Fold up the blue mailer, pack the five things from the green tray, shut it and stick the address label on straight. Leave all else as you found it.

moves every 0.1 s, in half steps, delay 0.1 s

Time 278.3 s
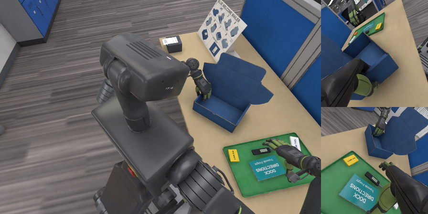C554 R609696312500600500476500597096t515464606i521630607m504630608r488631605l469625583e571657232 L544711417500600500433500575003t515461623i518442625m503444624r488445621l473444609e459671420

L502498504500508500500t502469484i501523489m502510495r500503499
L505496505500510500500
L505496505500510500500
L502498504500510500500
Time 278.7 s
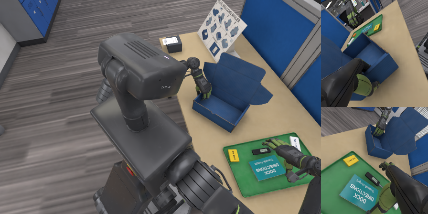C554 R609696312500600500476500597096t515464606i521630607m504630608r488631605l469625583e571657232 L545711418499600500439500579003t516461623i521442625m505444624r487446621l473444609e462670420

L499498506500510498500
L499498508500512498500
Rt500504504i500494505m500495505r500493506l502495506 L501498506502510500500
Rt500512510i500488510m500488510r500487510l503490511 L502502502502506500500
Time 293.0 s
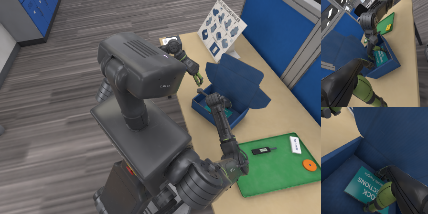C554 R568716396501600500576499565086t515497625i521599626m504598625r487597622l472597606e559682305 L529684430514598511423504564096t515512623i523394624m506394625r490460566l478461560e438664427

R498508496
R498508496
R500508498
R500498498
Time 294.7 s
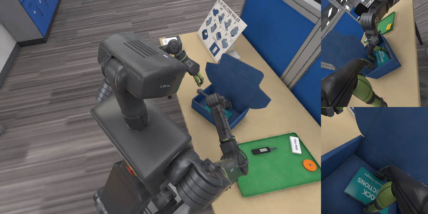C554 R568712396501600500576499565089t515495625i521598627m504599625r488599622l472598606e560680306 L530684430513598512422503563096t515512623i523394624m506394625r490460566l478461560e439664427

R500416498t500496499i500505499r500506500l500504498 L500498498
R500418498t500497499i500505498m500503500l500503499
R500424496t500498499i500505498e517468522
R500452496
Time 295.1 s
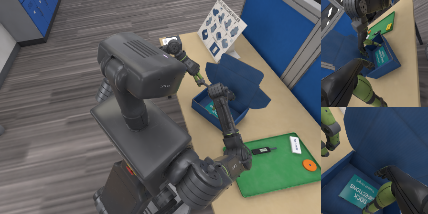C554 R568695396501600501576499565096t515490624i521602625m504605625r488605622l472602603e563674310 L530684430513598512422503563096t515512623i523394624m506394625r490460566l478461560e439664427

R500482496l500501499
hold
hold
hold
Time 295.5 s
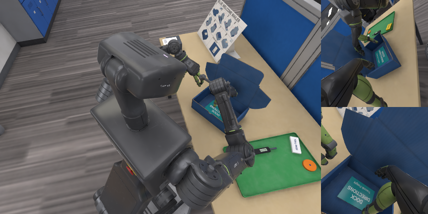C554 R568691396501600500576499565096t515489623i521605624m504605625r488605622l472603602e563673311 L530684430513598512422503563096t515512623i523394624m506394625r490460566l478461560e439664427

hold
L500496496
R500498496 L501496494
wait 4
Ri501500500
Rt501499500i502501500r500482501l500494503
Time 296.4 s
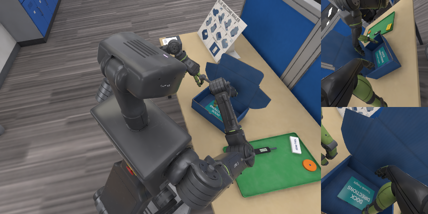C554 R568691396501600500576499565096t515489623i521605624m504605625r488605622l472604602e563673311 L530684430513598512422503563096t515512623i523394624m506394625r490460566l478461560e439664427

Ri502501500m501501500r501450487l502468507
Ri502501500m502501500r502440462l506441490
Rr502457447l506443462
Rr502483461l504470454
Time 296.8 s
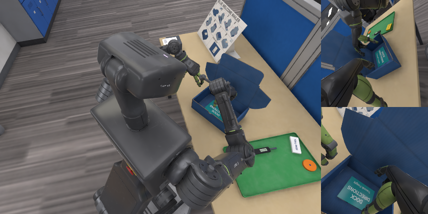C554 R568691396501600500576499565096t515488623i523606624m506606625r489542587l478545593e563673311 L530684430513598512422503563096t515512623i523394624m506394625r490460566l478461560e439664427

Rr501497483l501495471
Rr500500497l500501488
Rr500501496l501500495
hold
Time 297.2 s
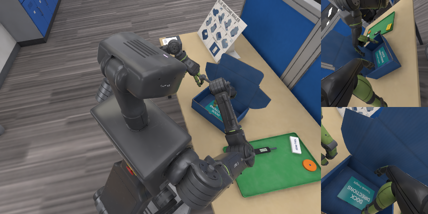C554 R568691396501600500576499565096t516488623i524606624m506606625r490540569l479539561e564673311 L530684430513598512422503563096t515512623i523394624m506394625r490460566l478461560e439664427

R503498492500498500500t499508501i500494501m500495500
R523498462500484500500t499517501i500484501m500488500r500500499e533494458
R547496427500470500500m500488500e553494412
R559494408500464502500t500513500i500488500m500488500e551494391
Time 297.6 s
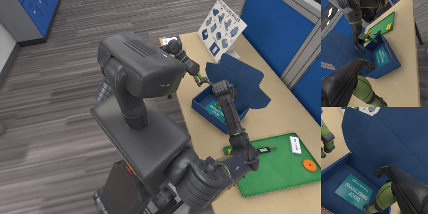C554 R573690389501600500568499573076t515502624i523592625m506596625r490540566l479539560e570673301 L530684430513598512422503563096t515512623i523394624m506394625r490460566l478461560e439664427

R560492406500462502500t500514500i500488500m500488500
R557494408500462502500t500508500i500487500m500488500
R555494410498464502500t500507500i500490500m500488500
R555496412498464502500t500504500m500495500
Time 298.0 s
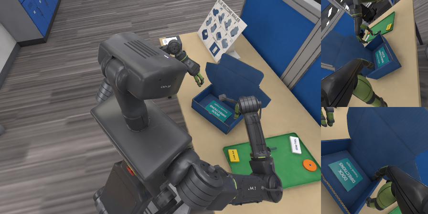C554 R586689369500600500545500589051t515514624i523578625m506582625r490540566l479539560e577670276 L530684429513598512422503563096t515512623i523394624m506394625r490460566l478461560e439664427

R557500412500462502500t500503500i500498500m500495500
R557512412500462502500t500498500m500499500
R555524414500462500500t500503500i500497500m500497500r500500499
R550536419500462500500t500502500i500499500r500500499
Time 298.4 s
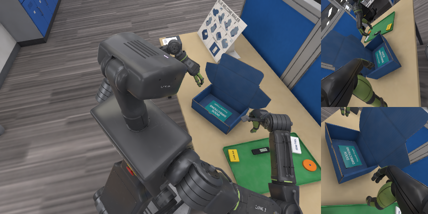C554 R599692350500600500517500598046t515515624i523575625m506578625r490540566l479539560e579663255 L530684429513598512422503563096t515512623i523394624m506394625r490460566l478461560e439664427

R550546421500462502500t500505500i500498500m500498500
R548552423500462502500t500501500i500501500r500500501
R545552429500464500500
R528534453500478500500t500499500
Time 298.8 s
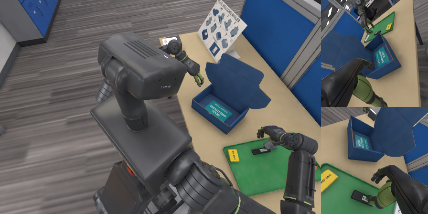C554 R609703333500600500490500599041t515519624i523575625m506576625r490540566l479539560e577660246 L530684429513598512422503563096t515512623i523394624m506394625r490460566l478461560e439664427

R508510483500492500500
hold
hold
hold
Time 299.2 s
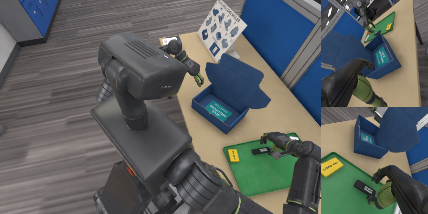C554 R611704331500600500486499599042t515518624i523575625m506576625r490540567l479539560e576660245 L530684429513598512422503563096t515512623i523394624m506394625r490460566l478461560e439664427

hold
hold
R496498502
hold
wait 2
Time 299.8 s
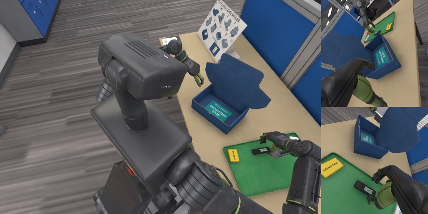C554 R610704332500600500486500599042t515518624i523575625m506576625r490540567l479539560e576660245 L530684429513598512422503563096t515512623i523394624m506394625r490460566l478461560e439664427

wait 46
R496530502500498500500
R494558503500496500500
R494558501
R498540500
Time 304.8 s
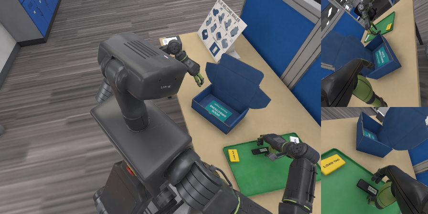C554 R610714332499600500485500599042t515518624i523575625m506576625r490540567l479539560e575664247 L530684429513598512422503563096t515512623i523394624m506394625r490460566l478461560e439664427

R498520500
hold
hold
hold
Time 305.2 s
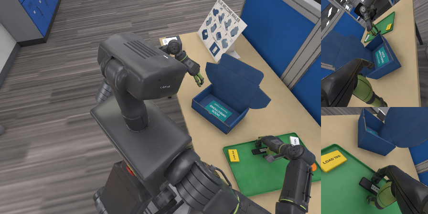C554 R610716332500600501485499599042t515518624i523575625m506575625r490540567l479539560e574665247 L530684429513598512422503563096t515512623i523394624m506394625r490460566l478461560e439664427

R498502498i500501500m501501500
hold
Rt500505500i500496500m500496500
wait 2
Rt500505500i500495500m500495500
Ri500495500
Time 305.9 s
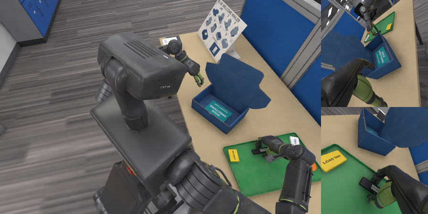C554 R610716332500600500485500599035t515521624i524572625m506571625r490540567l479539560e574665247 L530684429513598512422503563096t515512623i523394624m506394625r490460566l478461560e439664427

Rt500505500i500495500m500495500
Rt500505500i500495500m500495500
Rt500506500i500495500m500495500
Rt500506500i500495500m500495500
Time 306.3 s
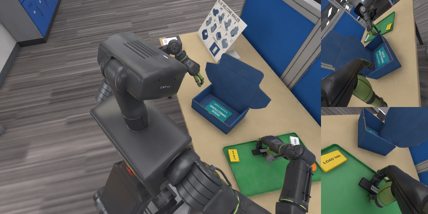C554 R610716332500600500485500599027t515523625i524566625m506565625r490540567l479539560e574665247 L530684429513598512422503563096t515512623i523394624m506394625r490460566l478461560e439664427

Rt500502500i500497500m501500500
Rt500508498i500498499m500498499r500500499
Rt501514497i499496499m500496498r500500497l500500498
Rt501518495i499494498m499493497l501500497
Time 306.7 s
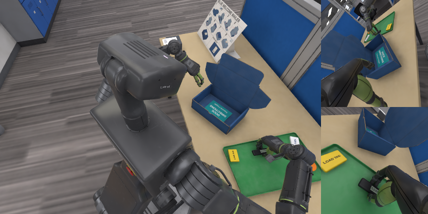C554 R610716332500600500485500599024t515525625i524564625m507564625r490540566l479539559e574665247 L530684429513598512422503563096t515512623i523394624m506394625r490460566l478461560e439664427

Ri499493498r500500497
R498500498i499492498m499492497r500500497l501501497
R498492498r500500497
R498478498r500500497l500500498
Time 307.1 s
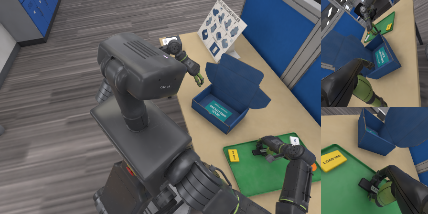C554 R610716332499600500485500599023t515526624i524564626m506564625r490540562l479540555e574665247 L530684429513598512422503563096t515512623i523394624m506394625r490460566l478461560e439664427

R498464500r500500497l500500498
R498454500
R498446500t502516496r500501497l500501498
R498454498
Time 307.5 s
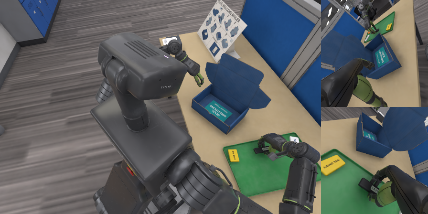C554 R610707332500600500485500599023t515526624i524564626m506564625r491540559l479540553e576662246 L530684429513598512422503563096t515512623i523394624m506394625r490460566l478461560e439664427

hold
R498494500r499501499l500501499
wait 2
Rr500501499l500501499
hold
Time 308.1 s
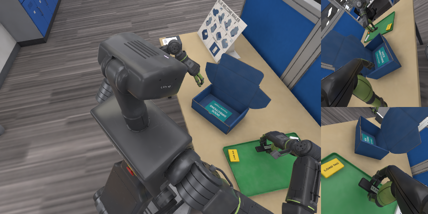C554 R610704332500600500485500599023t515526624i524564626m506564625r490542557l478541551e576661246 L530684429513598512422503563096t515512623i523394624m506394625r490460566l478461560e439664427

R493490509500496500500
R475468537500490500500
R460448562500486498500
R453440571500484498500
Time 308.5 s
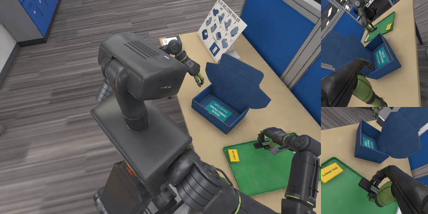C554 R605699339500600500478499598023t515526624i524564626m506564625r490542556l478542551e578661252 L530684429513598512422503563096t515512623i523394624m506394625r490460566l478461560e439664427

R451444573500482500500
R449456574500482500500
R447466576500482500500
R440480577500482500500
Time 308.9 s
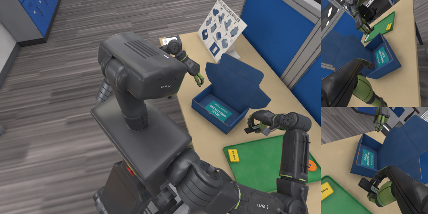C554 R594689356500600500465500594023t515526624i524564626m506564625r490542556l478542551e582662267 L530684429513598512422503563096t515512623i523394624m506394625r490460566l478461560e439664427

R438490577502482500500
R436496579502484500500
R436498579500484500500
R436500579500482500500
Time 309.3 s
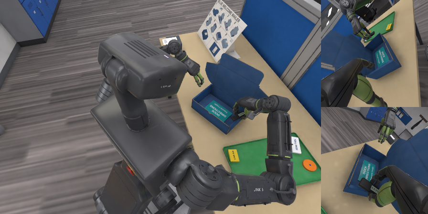C554 R581689374499600500453500588023t515526624i524564626m506564625r490542556l478542551e581663284 L530684429513598512422503563096t515512623i523394624m506394625r490460566l478461560e439664427

R436498579502482498500
R436498579502482498500
R438498579502482500500
R438498577502484500500
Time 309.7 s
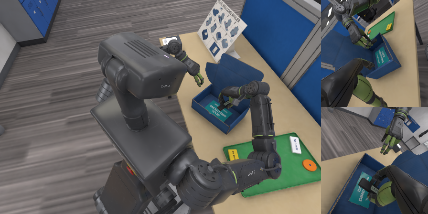C554 R567689392499600500441499581023t515526624i524564626m506564625r490542556l478542551e576662303 L530684430513598512422503563096t515512623i523394624m506394625r490460566l478461560e439664427

R441506571500484500500
R456530551500488500500
R474556529502494498500
R491578509
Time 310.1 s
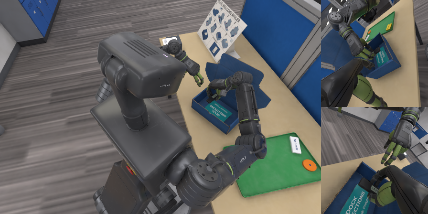C554 R557696404500600500434500575023t515526624i524564626m506564625r490542556l478542551e569663315 L530684430513598512422503563096t515512623i523394624m506394625r490460566l478461560e439664427

R498584500502498500500
R500572496
R498552498
R498524498
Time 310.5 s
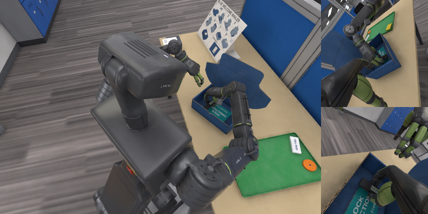C554 R557712405499600500434499575023t515526624i524564626m506564625r490542556l478542551e565668315 L530684430513598512422503563096t515512623i523394624m506394625r490460566l478461560e439664427

Rt501515496i499491497r500501500
hold
hold
hold
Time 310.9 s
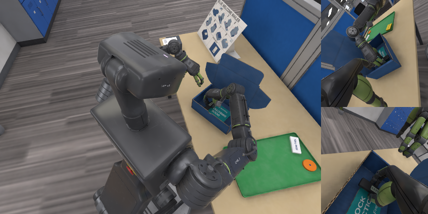C554 R557713405500600500434499575023t515525624i524563625m506563625r490543556l478542551e565669315 L530684430513598512422503563096t515512623i523394624m506394625r490460566l478461560e439664427

hold
hold
R500496496e506494501
hold
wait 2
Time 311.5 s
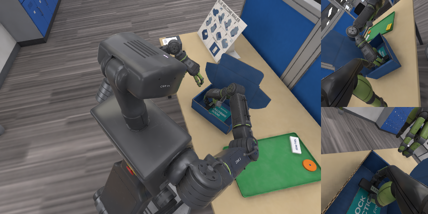C554 R557713404500600500434499575023t515525624i524563625m506563625r490543556l478542551e566668314 L530684430513598512422503563096t515512623i523394624m506394625r490460566l478461560e439664427

R500498498
hold
R500500498
R498504498
R498508496
R500510496
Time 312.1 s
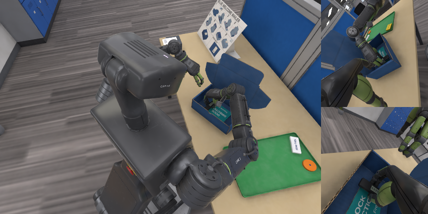C554 R557714405499600500434499575023t515525624i524563625m506563625r490543556l478542551e566669314 L530684430513598512422503563096t515512623i523394624m506394625r490460566l478461560e439664427

R500510498
R500498498
hold
R500498498
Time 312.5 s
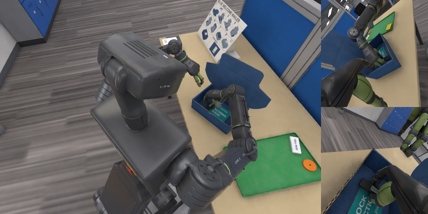C554 R557715404500600500434500575023t515525624i524563625m506563625r490543556l478542551e566669314 L530684430513598512422503563096t515512623i523394624m506394625r490460566l478461560e439664427

hold
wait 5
Rt501513497i499494498m500495498 L498498498
R500490498t500504499i500498499m500498499 L498498500500500502500
R500454498t500499500i500501500m500501500
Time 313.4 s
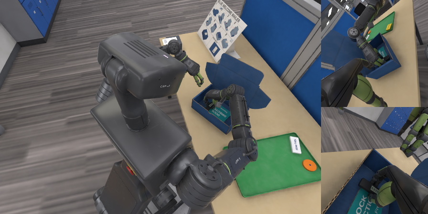C554 R557714404500600500434500575023t515525624i524564625m506563625r490543556l478542551e566669314 L530684430513598512422503563096t515512623i523394624m506394625r490460566l478461560e439664427

R500412496t500497500i500503500m500503500
R503396492t500496500i500505500m500505500
R510406485500502500500t500499500i500501500m500501500
R527436463500510498500t500494500i500508500m500508500r500499502l500499502
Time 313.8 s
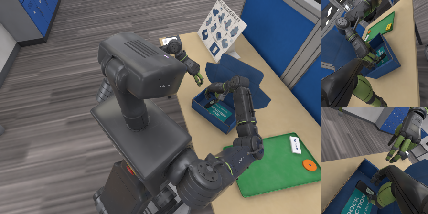C554 R558695403500600501434499575031t514521624i524568625m506567625r490543556l478542551e571662314 L530684430513599512422503563096t515512623i523394624m506394625r490460566l478461560e439664427

R546466439500518498500t501483500i500519500m500519500r500497504l500499503
R560484423500520498500i500520500m500521500r500498506l501498506
R566492417500520496500m500514500r500500504l500499504
R567494415500520496500t500496500r500500503l500500503
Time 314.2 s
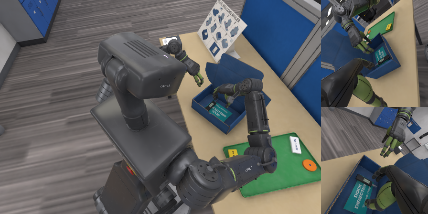C554 R571690388503600501446500584066t515505625i524587625m506587625r490541562l478540556e578663298 L530684430513599512422503563096t515512623i523394624m506394625r490460566l478461560e439664427

R565494415500522496500r500500502l500500502
R564494417500522496500r500500502
R564496417500520496500r500500502
R566496417500520496500r500500502l500500501
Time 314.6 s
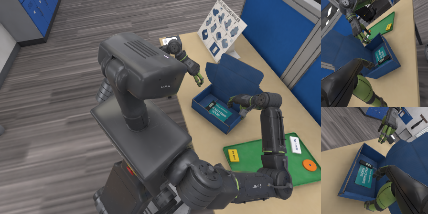C554 R585689370506600502460501592069t515504625i524588625m506588625r490541564l478540558e581664279 L530684430513599512422503563096t515512623i523394624m506394625r490460566l478461560e439664427

R568498420500522496500e507482422
R572500424500522496500
R573506428498520496500l501499501
R575512432500520496500
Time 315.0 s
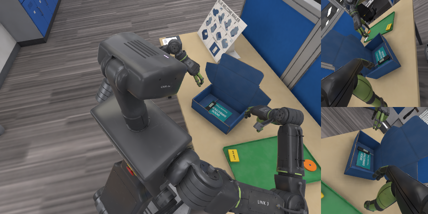C554 R601689353510600500475502597069t515504625i524588625m506588625r490541565l478540559e582660262 L530684430513599512422502563096t515512623i523394624m506394625r490460566l478461560e439664427

R578516437500522496500
R582520439500522496500
R584520442500520496500
R584520442500522496500
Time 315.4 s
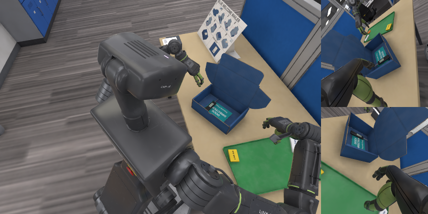C554 R619694340512599499491502600069t515504625i524588625m506588625r490541566l479539559e581658253 L530684430513599512422502563096t515512623i523394624m506394625r490460566l478461560e439664427

R584520442501522494500
R584522442501522494500
R581520443501520494500
R582520441501520494500
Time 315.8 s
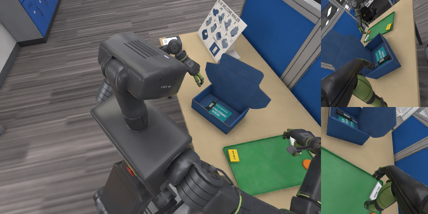C554 R638699327515599498508501600069t515504625i524588625m506588625r490541566l479539559e580657250 L530684430513599512422502563096t515512623i523394624m506394625r490460566l478461560e439664427

R584520442501522494500
R583520444499522494500
R577518447499520494500
R546510467500512496500
